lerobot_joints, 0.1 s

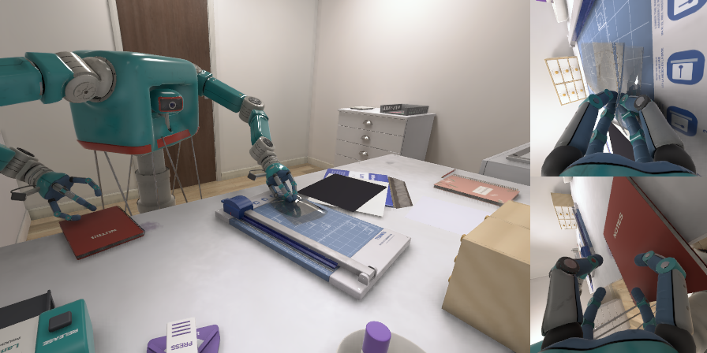R joints -37 83 -84 137 -101 -81 -11, 50 -353 58, 88 4 -48, -37 69 -63, 60, tips 0 -36 123, 37 0 123, 0 37 123, -36 0 123. L joints 69 13 -86 68 -164 26 -67, 563 -122 33, 58 -62 -53, -78 -21 -60, 0, tips 0 5 123, 8 0 124, 0 -9 126, -4 0 123. Torso joints 403. Camera 656 -879 376, -21 92 -34, 97 23 1
{"right_j1.pos": -37.2, "right_j2.pos": 83.3, "right_j3.pos": -84.1, "right_j4.pos": 136.9, "right_j5.pos": -100.6, "right_j6.pos": -81.1, "right_j7.pos": -11.4, "right_grip.pos": 47, "right_thumb_x.pos": 0.0, "right_thumb_y.pos": -36.3, "right_thumb_z.pos": 123.1, "right_index_x.pos": 36.7, "right_index_y.pos": 0.0, "right_index_z.pos": 123.1, "right_middle_x.pos": 0.0, "right_middle_y.pos": 36.7, "right_middle_z.pos": 123.0, "right_ring_x.pos": -36.5, "right_ring_y.pos": 0.0, "right_ring_z.pos": 123.3, "left_j1.pos": 69.4, "left_j2.pos": 12.5, "left_j3.pos": -86.1, "left_j4.pos": 68.2, "left_j5.pos": -164.2, "left_j6.pos": 25.8, "left_j7.pos": -67.4, "left_grip.pos": 0, "left_thumb_x.pos": 0.0, "left_thumb_y.pos": 5.2, "left_thumb_z.pos": 123.2, "left_index_x.pos": 8.2, "left_index_y.pos": 0.0, "left_index_z.pos": 123.9, "left_middle_x.pos": 0.0, "left_middle_y.pos": -8.6, "left_middle_z.pos": 125.6, "left_ring_x.pos": -4.5, "left_ring_y.pos": 0.0, "left_ring_z.pos": 123.1, "t1.pos": 402.6}

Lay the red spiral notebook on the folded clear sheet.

{"right_j1.pos": -40.5, "right_j2.pos": 74.5, "right_j3.pos": -83.7, "right_j4.pos": 136.1, "right_j5.pos": -100.5, "right_j6.pos": -86.9, "right_j7.pos": -14.9, "right_grip.pos": 48, "right_thumb_x.pos": 0.0, "right_thumb_y.pos": -36.6, "right_thumb_z.pos": 123.1, "right_index_x.pos": 37.1, "right_index_y.pos": 0.0, "right_index_z.pos": 123.2, "right_middle_x.pos": 0.0, "right_middle_y.pos": 37.0, "right_middle_z.pos": 123.1, "right_ring_x.pos": -37.2, "right_ring_y.pos": 0.0, "right_ring_z.pos": 123.0, "left_j1.pos": 69.3, "left_j2.pos": 12.5, "left_j3.pos": -86.1, "left_j4.pos": 68.0, "left_j5.pos": -164.0, "left_j6.pos": 25.8, "left_j7.pos": -67.3, "left_grip.pos": 0, "left_thumb_x.pos": 0.0, "left_thumb_y.pos": -29.0, "left_thumb_z.pos": 90.6, "left_index_x.pos": -36.1, "left_index_y.pos": 0.0, "left_index_z.pos": 71.5, "left_middle_x.pos": 0.0, "left_middle_y.pos": 37.6, "left_middle_z.pos": 66.8, "left_ring_x.pos": 36.6, "left_ring_y.pos": 0.0, "left_ring_z.pos": 70.0, "t1.pos": 402.5}
